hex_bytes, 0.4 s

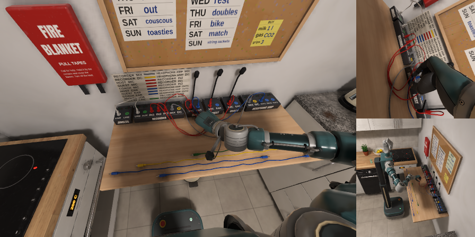R 113 508 366, 9 85 52, -76 -28 59, 6, tips 14 32 124, 16 62 125, 7 44 74, -10 40 66, -21 39 60. Base. Head -7 52. Camera 1537, 0 78 62, 100 0 0

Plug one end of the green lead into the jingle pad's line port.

91F74E7DC9559D5AB6EFF800800800800800800800800800800800800800800800800800800800800
